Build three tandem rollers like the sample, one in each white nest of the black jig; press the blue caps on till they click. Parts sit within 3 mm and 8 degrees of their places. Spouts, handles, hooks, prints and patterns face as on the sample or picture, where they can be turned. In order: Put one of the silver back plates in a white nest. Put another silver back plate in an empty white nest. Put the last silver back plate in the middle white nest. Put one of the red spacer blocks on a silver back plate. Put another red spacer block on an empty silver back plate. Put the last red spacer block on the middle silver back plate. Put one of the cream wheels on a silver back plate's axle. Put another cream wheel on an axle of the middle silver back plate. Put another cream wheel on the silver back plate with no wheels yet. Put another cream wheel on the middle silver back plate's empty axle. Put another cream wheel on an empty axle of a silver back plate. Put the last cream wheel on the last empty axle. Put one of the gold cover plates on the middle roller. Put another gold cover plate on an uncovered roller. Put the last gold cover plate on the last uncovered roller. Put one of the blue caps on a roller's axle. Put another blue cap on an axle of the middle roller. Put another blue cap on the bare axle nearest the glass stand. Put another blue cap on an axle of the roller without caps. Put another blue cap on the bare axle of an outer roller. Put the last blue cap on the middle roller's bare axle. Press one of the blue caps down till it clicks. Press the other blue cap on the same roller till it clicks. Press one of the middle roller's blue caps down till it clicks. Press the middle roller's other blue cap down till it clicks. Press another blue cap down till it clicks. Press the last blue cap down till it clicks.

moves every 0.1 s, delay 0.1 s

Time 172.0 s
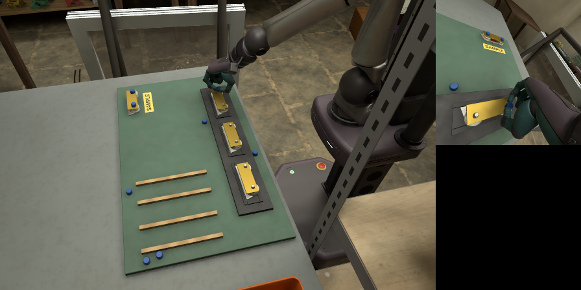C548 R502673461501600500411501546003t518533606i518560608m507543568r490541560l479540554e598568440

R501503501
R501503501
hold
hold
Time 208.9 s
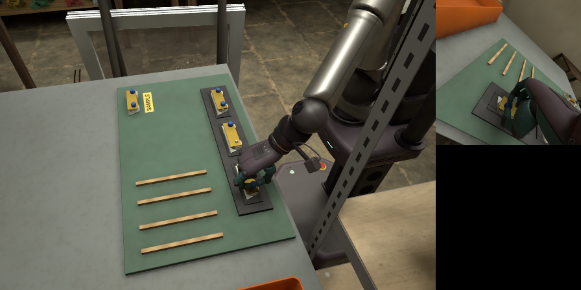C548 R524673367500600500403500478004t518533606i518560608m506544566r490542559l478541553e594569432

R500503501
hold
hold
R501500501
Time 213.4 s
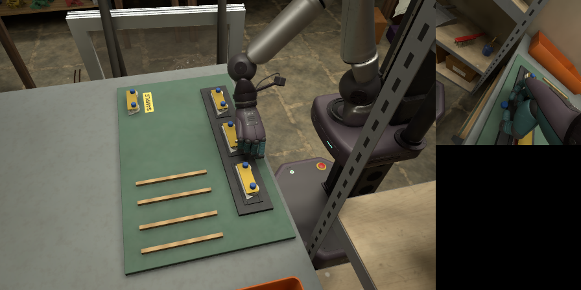C548 R527678401500600500522500403013t518527607i517567608m506543574r490540566l479539560e580572454

R504503498t500503499i501496499m500500499r500501498l500500499
R504507498t500503500i501496500m500500501r500501500l500499500
R504510498t500502499i500498499m500500499l500500499
R503510499t500501500i500499500m500500501l500500501
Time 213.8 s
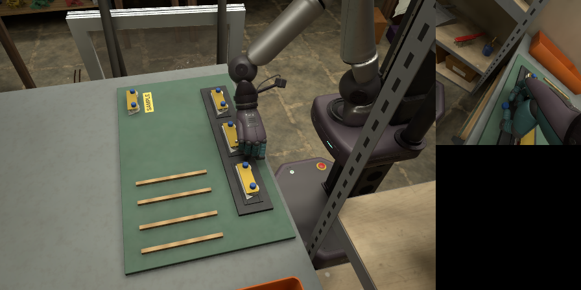C548 R528680400500600500522500402008t518530606i518564608m507543574r490540565l479539559e580572454

R502508500i500498499m500500499l500501500
Ri500500501m500500501l500500501
Rt500501500i500498500m500500499r500500499l500500499
Rt500500501i500501500m500500501r500499500l501500500
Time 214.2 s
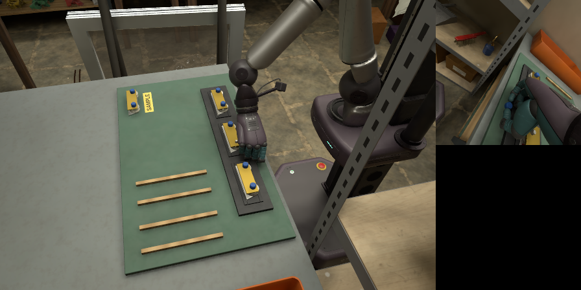C548 R528682400500600500522500403007t518531606i518563608m507543574r490541566l478539560e578573454

hold
Ri500501500
hold
R500500500t500505499i500496500
R500501500i500495500
hold
Rt500499500i500499500
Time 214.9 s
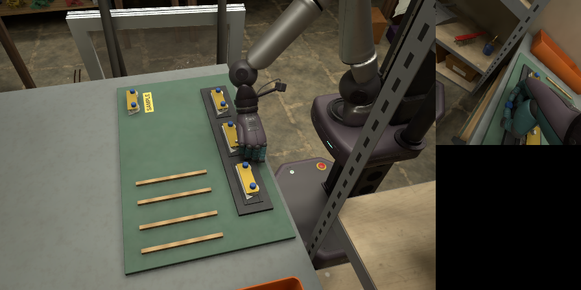C548 R528683400500600500522500403004t518533607i518561608m507543574r490540566l479539559e578573455

R501501501t500502498i501498498m500500498r500501498l500500499
Rm500500497r500500497l500500497
R501499501i501497499m500500497
R501496501i500497500m500500497r500500497
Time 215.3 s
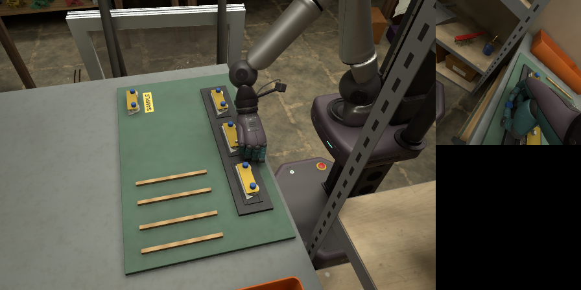C548 R528683400500600500522500403004t518533606i519561607m507543573r490540564l479539558e578573455

R501493501m500500497r500500497l500500498
R501489501t500503499m500500497l500500498
R500481501i500497499m500500497r500500497l500501498
R498471501
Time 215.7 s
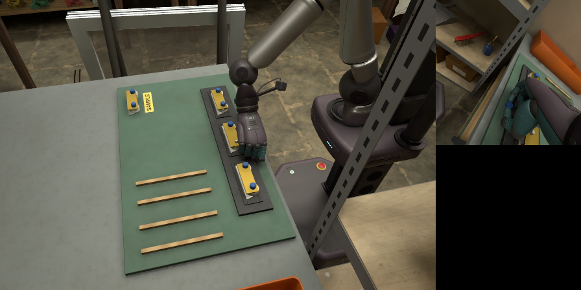C548 R528681400500600500522500402003t518533606i518560608m507543569r491540561l479539555e579572454

R492467503500502500500t500503499m500500497r499501498l500501498
R484469506500506500500
R474477510500509500500
R465486513500512500500m500501499r500502499
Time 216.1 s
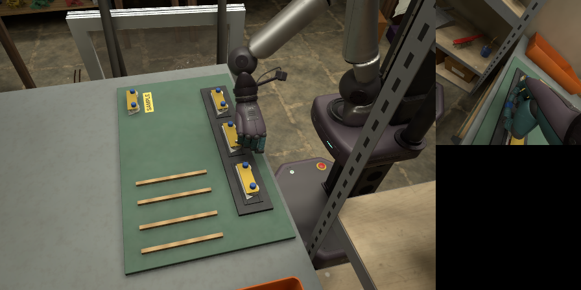C548 R526672400500600500520500402003t518533606i518560608m507543566r490540559l478541553e584571453

R465496513500512500500
R471503510500510500500
R481506507
R490505504500503501500
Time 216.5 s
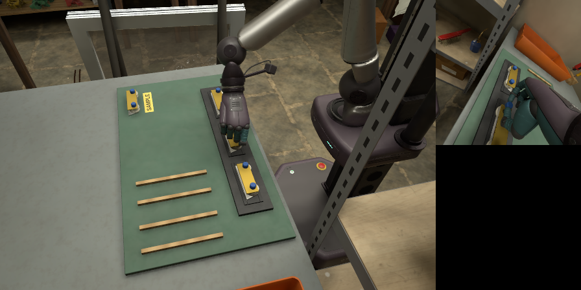C548 R516669404500600500508500400004t518533606i518560608m507544565r490542558l478541553e581572454

hold
hold
hold
hold
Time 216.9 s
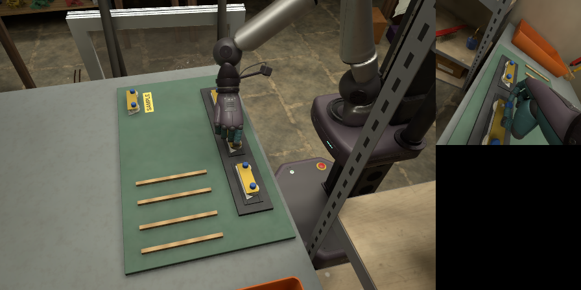C548 R513671405500600500506500400004t518533606i518560608m507544565r490542558l478541553e579573455

R502501500
R504502500500501500500
R506504501
R506504501
R505503501
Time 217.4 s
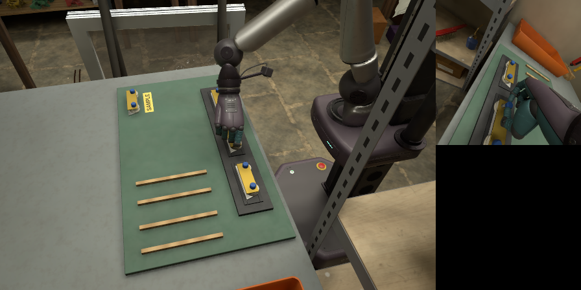C548 R514672405500600500505500400004t518533606i518560608m507544565r490542558l478541553e579572455

R503503500
Ri501496498
R501502501
R501502501
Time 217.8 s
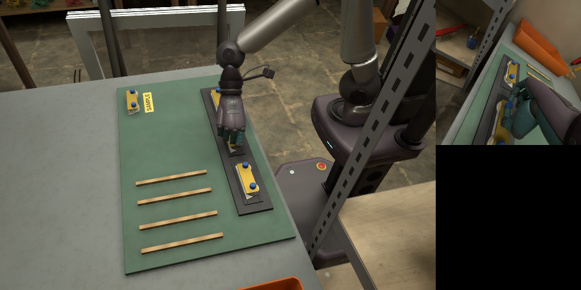C548 R515673405500600500505500400004t518533606i518560608m507544565r490542558l478541553e580572455

R501503501
R501503501t500502500i500497499
R501503500i500498499m500500501r500500501l500500501
Rm500500502
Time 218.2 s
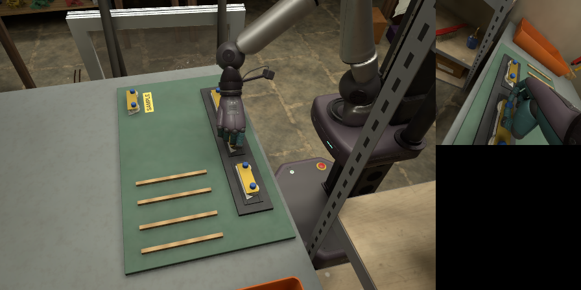C548 R515674405500600500505500400004t518533606i518560607m507544565r490542558l478541553e579573455

Rr500499502
Rm500500502l501500501
hold
hold
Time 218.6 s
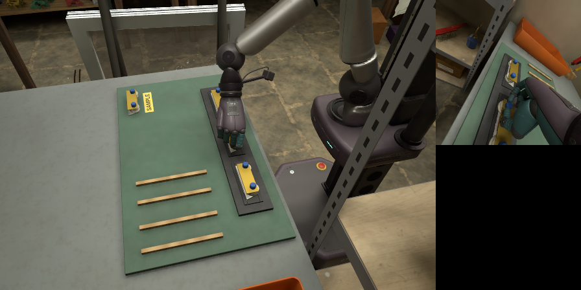C548 R515674405500600500505500400004t518533607i518560607m507544567r490541560l479541554e579573455

R501499501t500502499i500499499
R501498501t500501500i500499500
R501496501t500498500i500502500m500500499l499500500
R501494501t500496501i500504500
R501490500500501500500t500495501
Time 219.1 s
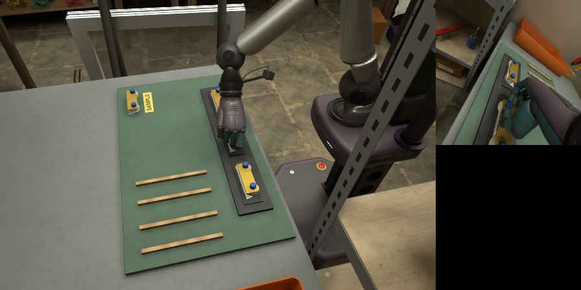C548 R515674405500600500505500400006t517532607i518561608m507544567r490541560l478541554e579573455

R501485498500502500500t500497500i499503500m500500501r500500501l501500501
R502477494500506499500m500499504r500500502l501500502
R503472490500510499500t500500499m500500505r500500503
R505476485500516499500i500501500m500500505r500500503l500500502
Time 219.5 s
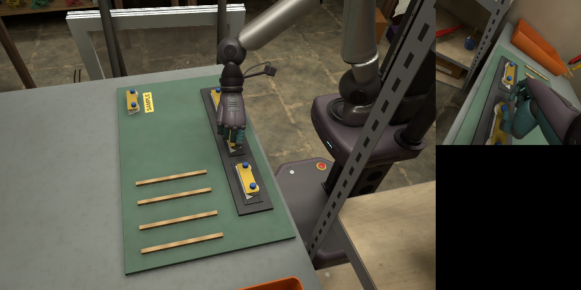C548 R515669404500600500501500400011t517528607i518565608m507544569r490541561l478540556e582572454

R506483481499520498500m500500504
R507492478499523498500r500500502l500500502
R506496477499524498500r500500502
R507498477499525498500
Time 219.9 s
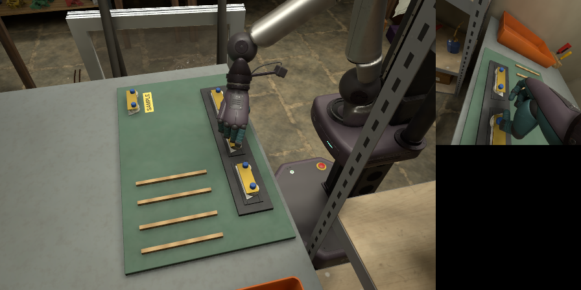C548 R516664399502600500483500401011t518528607i518566608m507544574r490541564l478540557e589569450

R506499477499525498500r500499501l500499501
R507499477499525498500r500499501
R507500477499525499500
R507499477499525499500l501499501
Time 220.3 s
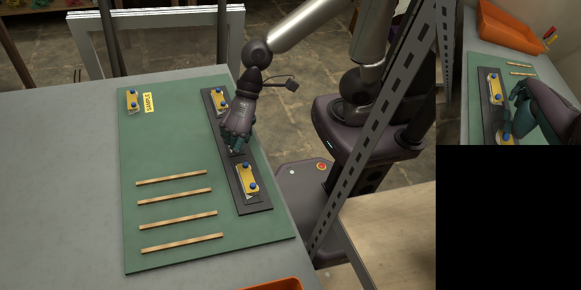C548 R518664391504600498457500410011t518528607i518566608m507544574r490540566l478540559e595568447

R507500477499525499500
R506499477498525499500
R507499477498525499500
R507499477498525499500
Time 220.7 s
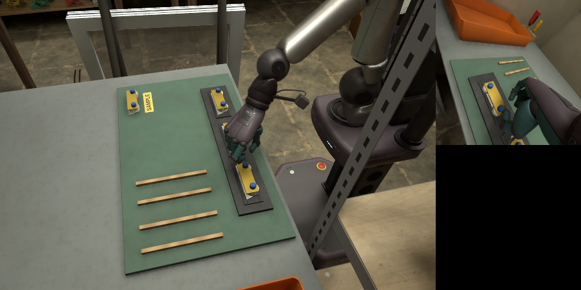C548 R520664383505600496431501427011t518528607i518566608m507544574r490540566l479539560e600567445

R507499476498525499500
R507499476497525499500
R507499476497525499500
R506498478497524499500
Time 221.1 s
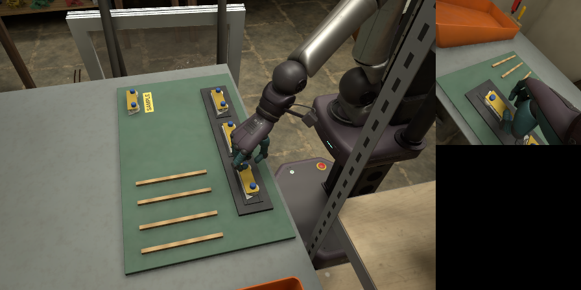C548 R522664376505600494416501445011t518528607i518566608m507544574r490540566l479539560e601567444

R505498480498522500500
R503498485498518500500
R502498490498513501500
R501499495
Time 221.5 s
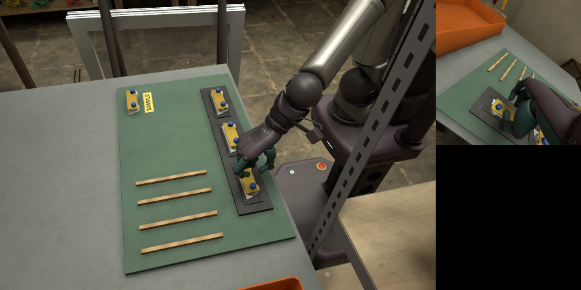C548 R524664368504599490405500469011t518528607i518566608m507544574r490540566l479539560e600567441

hold
hold
hold
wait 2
Rt513506502i499509505m499500506r500500501
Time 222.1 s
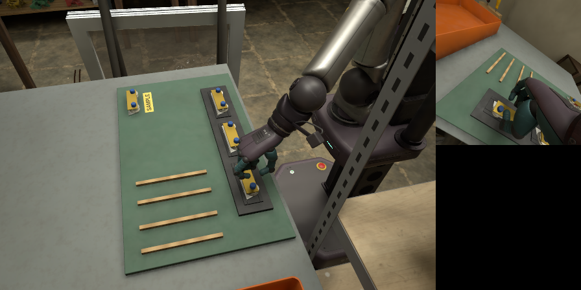C548 R524664367503599489404499473011t518528607i518566608m507544574r490540566l479539560e599568440

Rt535523500i500534510m498510532r499500517l500500504
Rt546541489i503559502m497553551r496527548l496508529
Rt536554475i506561489m498597530r491579546l488541544
Rt509555467i508544480m500599496r493598517l478575526
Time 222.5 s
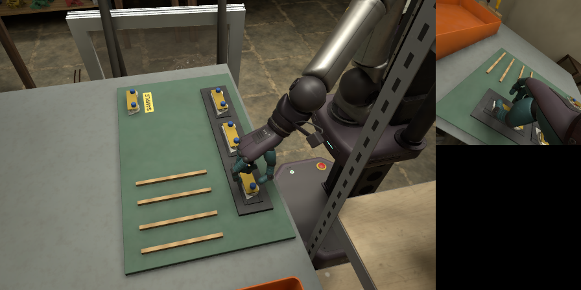C548 R524664367503599489404499473014t550547608i517598618m505553607r489540586l480539568e599568440

Rt490540475i507520485r496576488l483572501
Rt489521484i504504497m501513491r500533482l493538490
Rt494504498i499488511m500493505l499512492
Rt498485509i492460526m499455520r501481512l500496502
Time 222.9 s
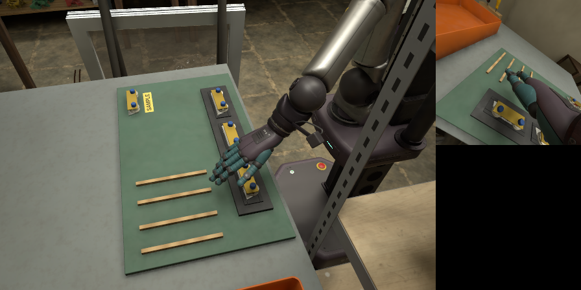C548 R524664367503599489404499473028t559602575i526641599m504650606r483638604l459614594e599568440

Rt490470515i491429526m500413501r504434515l507462511
Rt478458510i495423513m502408465r507406483l516429492
Rt469456497i499444501m502440454r506424450l516434468
Rt475469494l506461459
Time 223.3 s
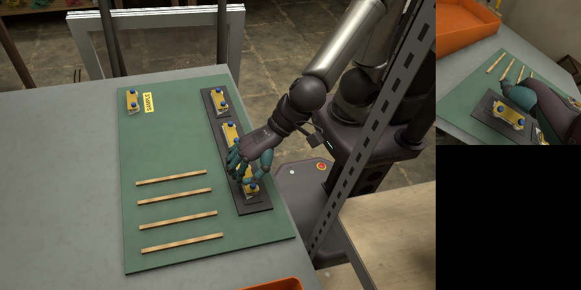C548 R524664367503599489404499473000t547577588i516576629m504563612r486575617l471577604e599568440

Rt486484494i500493498m501497490l504490472
Rt493493499i501495499m500499494l504499490
R501500501t497497499i500497499m500500495l502500495
R501502501t498497499
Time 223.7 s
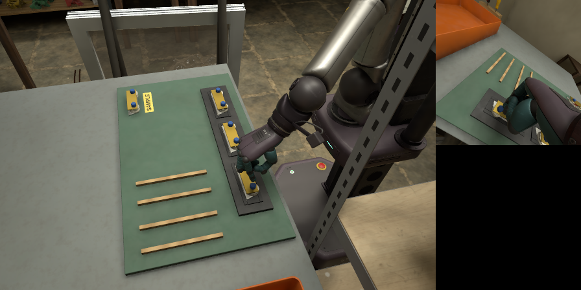C548 R524664367503599489404499473000t523547581i517549625m506543579r490540567l476538562e599568440

R501506501500500499500
R501508501
R501509502
R501509502
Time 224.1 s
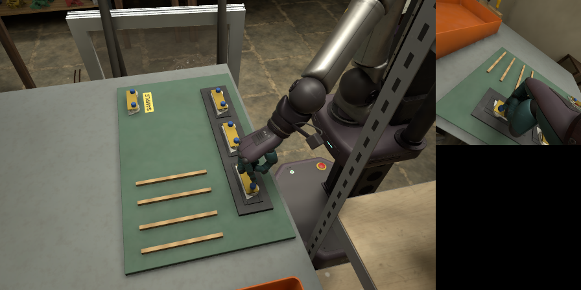C548 R524665367503599489404500473000t521544581i517548624m506543575r490540567l478538559e598568440

R501510501
R500511501
R500511501
R501514501501500499500i500502501
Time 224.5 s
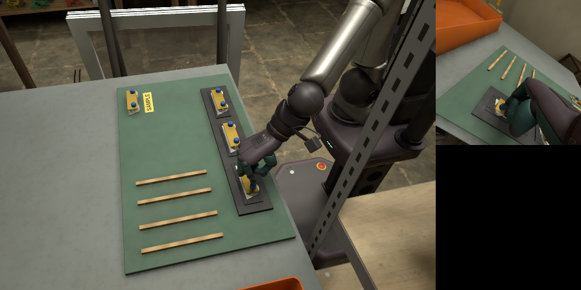C548 R524668367503599489404500473000t521544580i518546624m506543575r490540567l478538559e597568439

R502517501
R503516501i499505502
Ri499506502
R504516502t500501500
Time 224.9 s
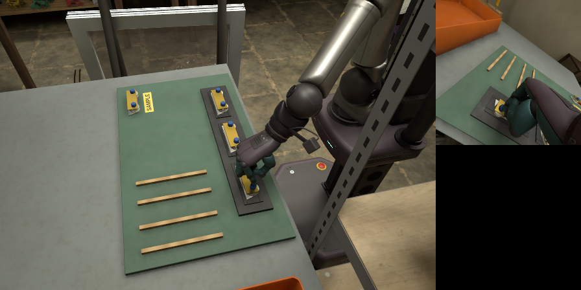C548 R523668367503599488404499473000t521543580i518542622m506543575r490540567l478538559e596568438

Ri499508503
Ri498511504
Ri498512504
R505512502
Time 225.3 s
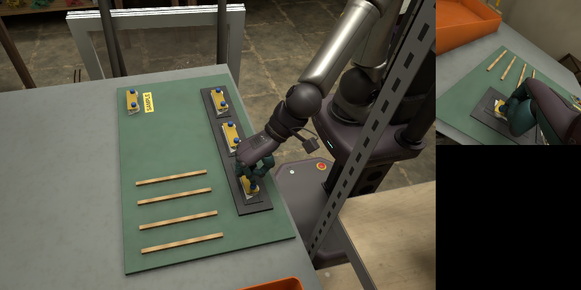C548 R523668367503599488404499473000t521544580i518541622m506543575r490540567l478538559e596568438

R504506502
R503501501i498510503
R502495501i498510503
R501491502i498511503
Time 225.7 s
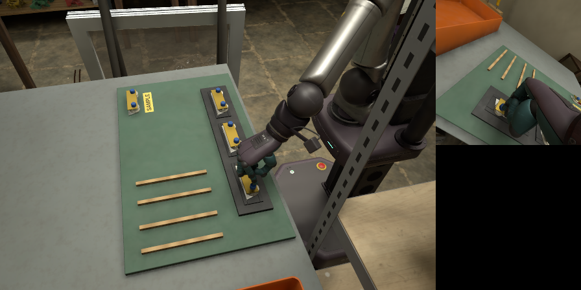C548 R524668367503599489404500473000t521544580i518545623m506543575r490540567l478538559e597568439

R500489504i498511503
R498489512i499503501
R496492523i500497499
R493496533i501495499
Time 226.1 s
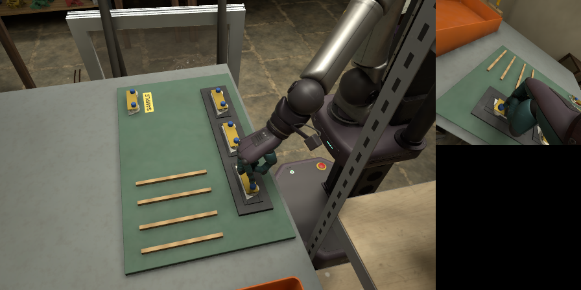C548 R524666368504599489404501473000t521544580i516553626m506543575r490540567l478538559e599568440

R492499539
R492502537
R494506531
R496508521
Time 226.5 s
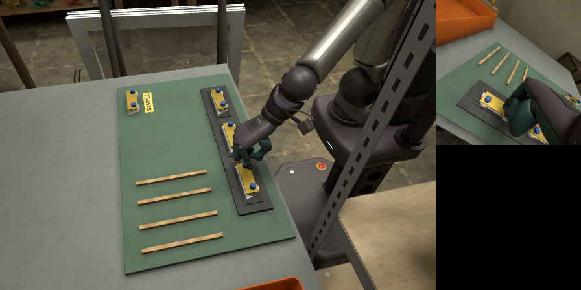C548 R522665379504599489404501473000t521544580i517547624m506543575r490540567l478538559e603567443

R498510512i500501500
R499511505
R500512502
R501512501i499502501
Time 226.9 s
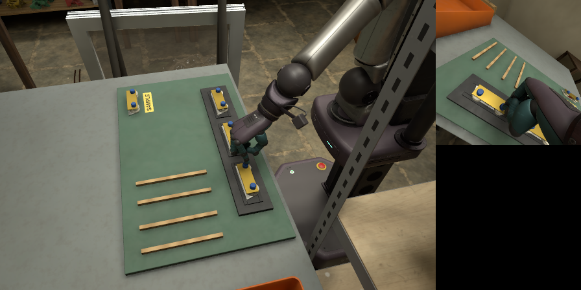C548 R521668384504599489404501473000t521544580i518546624m506543575r490540567l478538559e604567443

R502515501i499505502
R503517501
R503517502i499505502
Ri499506502
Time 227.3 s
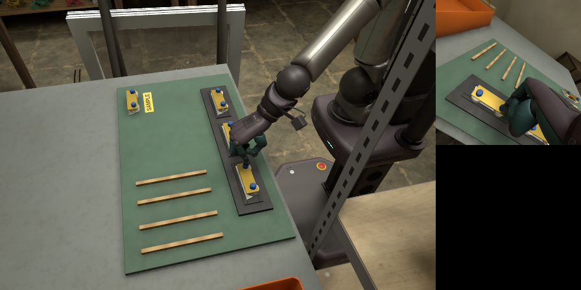C548 R520668384503599488404499473000t521544580i518543623m506543575r490540567l478538559e602567443

Ri499507503
Ri498508503
Ri498509503
R505514502i498510504
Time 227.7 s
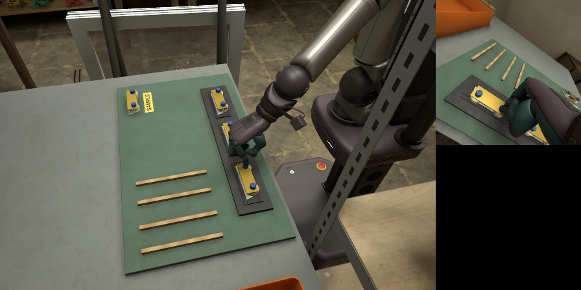C548 R519668383502599488404499473000t521544580i518541622m506543575r490540567l478538559e602567443

R505509502i498511504
R504503502
R504498502i498513504
R502493503i497514504
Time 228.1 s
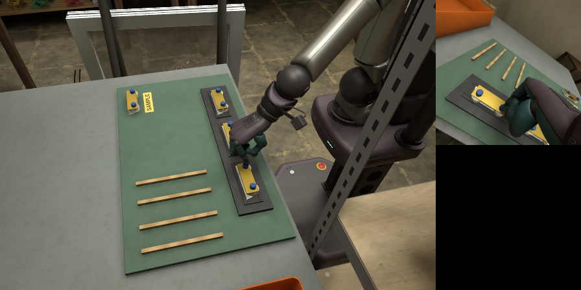C548 R520668384503599488404500473000t521544580i518544623m506543575r490540567l478538559e603567443

R500490505i498513503
R498488510
R495491523i500497499
R493495537i501494498
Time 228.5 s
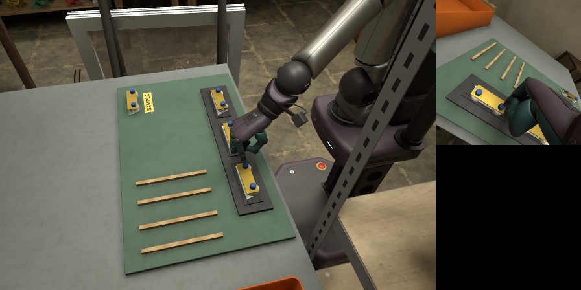C548 R520666384504599489404501473000t521544580i516555626m506543575r490540567l478538559e605567444

R489498548i501495499
R489500552
R490503545
R493508534500500501500
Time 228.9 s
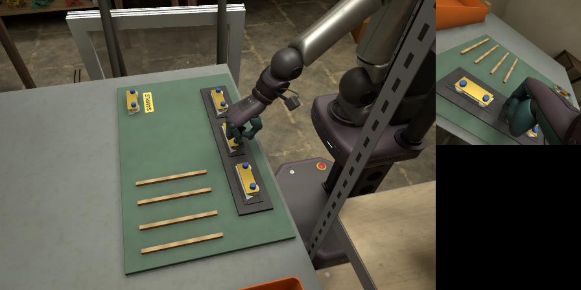C548 R517665397504599489404501473000t521544580i517548625m506543575r490540567l478538559e610567445

R496510520
R498511510
R500512504
R500512502
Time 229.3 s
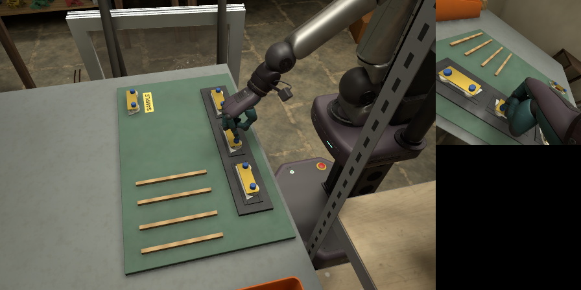C548 R516667406503599489404500473000t521544580i517548625m506543575r490540567l478538559e609567445

R501515502i500501500
R502517502i499502501
R504518502i499505502
R505516502501500498500
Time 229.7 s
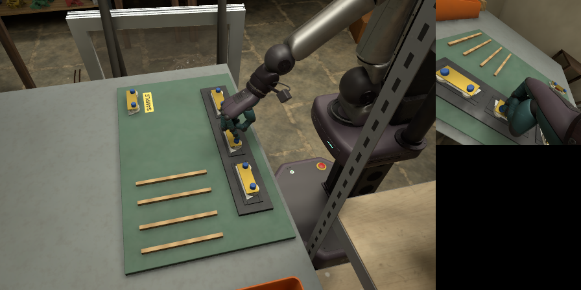C548 R514668406502599488404499473000t521544580i518543623m506543575r490540567l478538559e608567445

Ri498508503
hold
R505516502
Ri498509503
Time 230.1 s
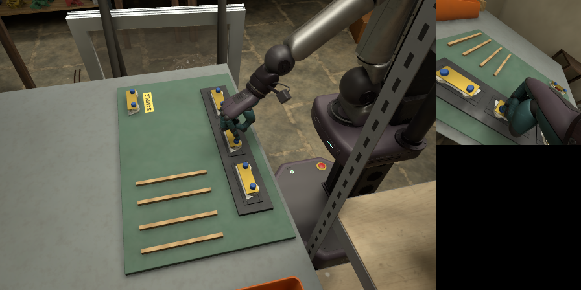C548 R514668406502599488404498474000t521544580i518542622m506543575r490540567l478538559e608567445

R505513502i498510503
R505506502
R504501502
R503495502i498510503
R502492503i498510503
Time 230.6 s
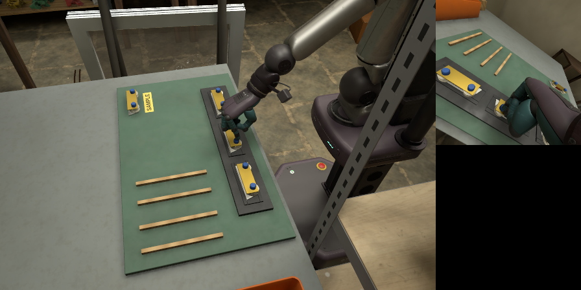C548 R515668406503599488404500473000t521544580i518545624m506543575r490540567l478538559e608567445

R500489505i498511503
R498489512i499502501
R495492522i501496499
R493496532i501493498
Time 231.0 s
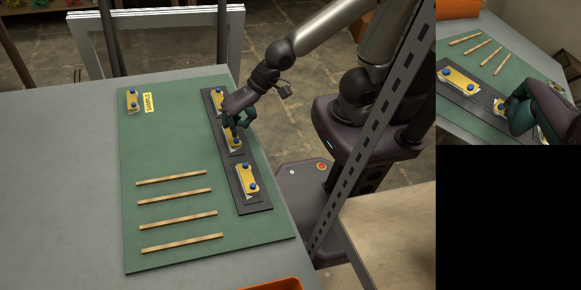C548 R515665407504599489404501473000t521544580i516555627m506543575r490540567l478538559e611567445

R492499539
R492502538
R494506531
R496509520
